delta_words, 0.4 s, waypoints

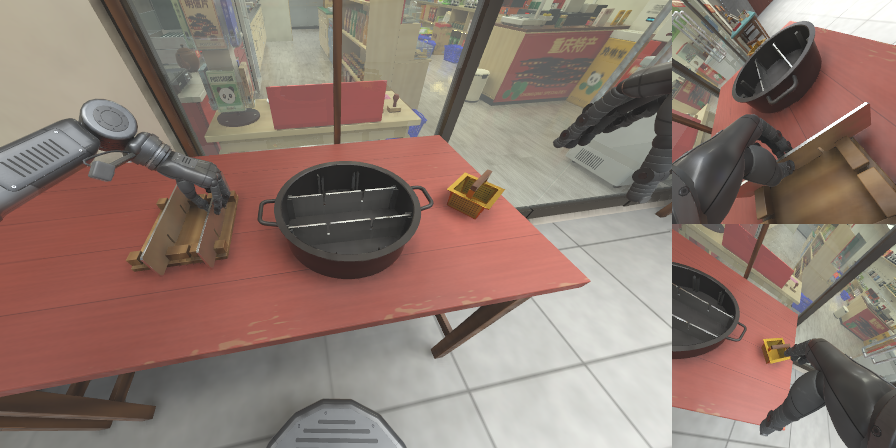R 331 156 249, 0 100 0, 1 0 100, 96, tips 15 -12 123, 21 106 124, 4 106 125, -13 107 122, -28 104 102. L -291 368 390, 0 100 0, -98 0 -18, 2, tips 15 -36 124, 24 -52 126, 6 -53 125, -10 -40 66, -22 -40 59. Base. Camera 437, 0 74 68, 100 0 0

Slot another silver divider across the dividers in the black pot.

R right 0 L up 14 close 1t502484495i499503498m500507497r500500495l501499497 B500499500
